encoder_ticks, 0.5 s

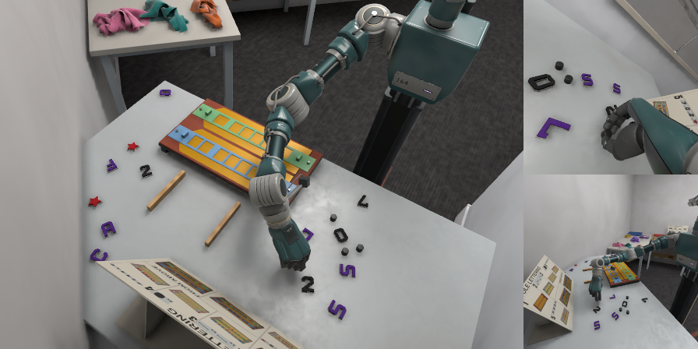R joints 64 19 -50 54 79 -72 -49, 685 -53 -3, 1 -1 -100, 35 94 0, 10, tips 16 34 124, 23 59 125, 6 59 125, -10 40 62, -21 39 56. Torso joints 703. Base. Camera 1106 47 886, -54 -27 -79, -52 85 6
2774,2269,1474,2661,2948,1233,1485,10,16,34,124,23,59,125,6,59,125,-10,40,62,-21,39,56,703,0,0,2048

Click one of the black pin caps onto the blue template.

2738,2415,1519,2841,2944,1203,1609,0,16,49,119,22,52,123,6,51,121,-10,41,58,-21,40,53,703,0,0,2048
